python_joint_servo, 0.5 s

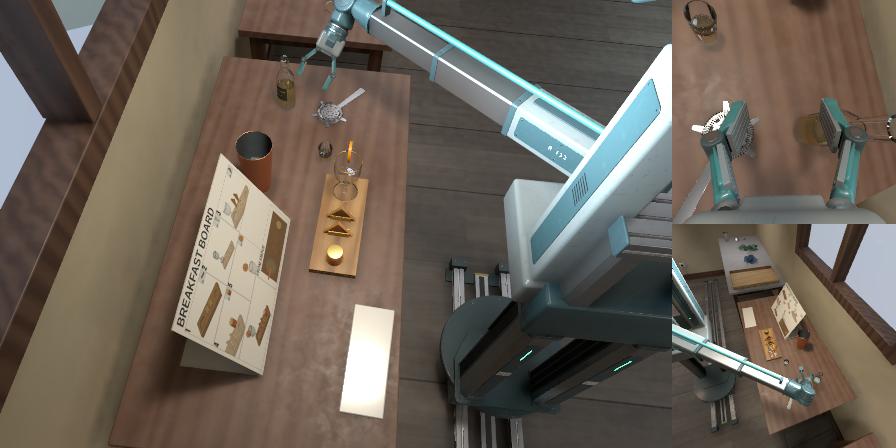R joints -48 86 210 203 45 -94 52, 494 737 962, -60 38 -70, 19 92 34, 68. Torso joints 696. Base. Camera -611 608 2046, 51 1 -86, 10 -99 4
arm.servo_j([-0.842, 1.498, 0.210, 0.203, 0.781, -1.634, 0.907])
arm.gripper.move(0.068)
torso.move(0.696)
base.move(0.000, 0.000, 0.000)

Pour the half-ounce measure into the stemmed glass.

arm.servo_j([-0.959, 1.512, 0.220, 0.214, 0.467, -1.866, 0.422])
